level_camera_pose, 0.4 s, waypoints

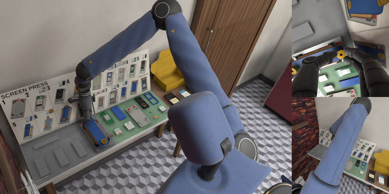R -236 993 856, 0 100 -1, -21 1 98, 17, tips 0 -21 176, 15 18 178, -15 20 178. Base. Camera 1057, 6 69 73, 100 -9 0
R441748464500600499479501598017t500500500i500500500m500500500 B500500500

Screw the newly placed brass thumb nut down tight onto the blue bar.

R441748464500600499560500580002t500514494i500490496m500489496
